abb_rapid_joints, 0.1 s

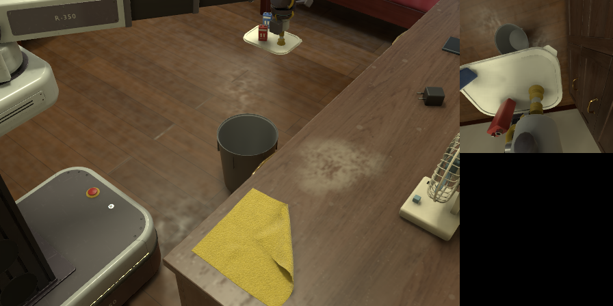R joints 28 85 151 133 0 -85 -28, 719 -362 764, 0 0 -100, 0 -100 0, 0. Torso joints 525. Camera -307 -1056 1560, 53 47 -71, 64 -76 -2
MoveAbsJ [28.3,84.9,151.2,132.7,-0.3,-84.9,-28.2], vmax, fine, tool0;
g_MoveTo 0.0;
Set_torso [525.3];

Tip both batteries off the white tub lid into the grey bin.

MoveAbsJ [26.5,80.9,155.2,137.1,0.0,-80.9,-26.4], vmax, fine, tool0;
